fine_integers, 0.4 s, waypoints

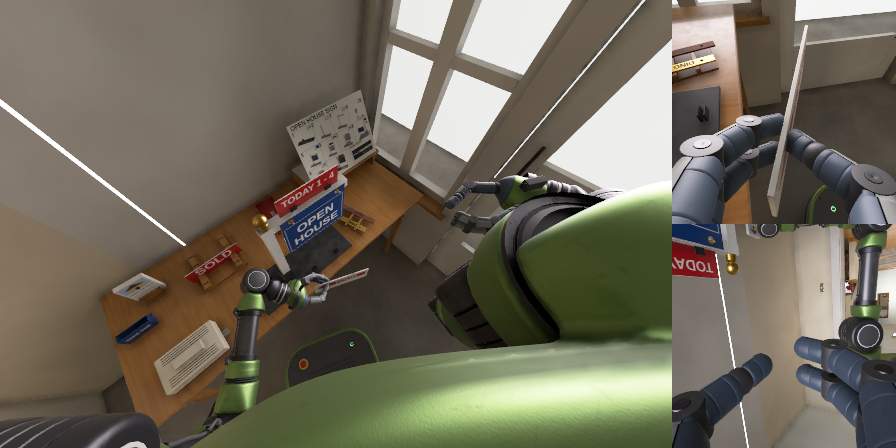R 247 -328 1275, 18 97 -16, -98 19 0, 16, tips 0 -17 145, 12 16 146, -12 16 146. L 326 -71 855, 15 -84 -53, -99 -13 -8, 0, tips 0 8 144, 12 -7 146, -12 -7 146. Base. Camera 95 -33 1619, 50 -17 -85, -34 -94 -1
24666,-32792,127486,-11728,14214,10042,1649,0,-1743,14531,1151,1620,14615,-1152,1611,14634,32645,-7071,85502,17109,-15712,10295,0,0,787,14401,1151,-660,14638,-1152,-698,14575,0,0,0

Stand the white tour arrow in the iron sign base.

24836,-32307,127580,-11750,14236,10039,1636,0,-1751,14528,1152,1564,14613,-1151,1621,14630,32760,-6737,85500,16993,-15766,10239,0,0,-1511,13064,1152,1361,13625,-1152,1283,13491,40,215,20
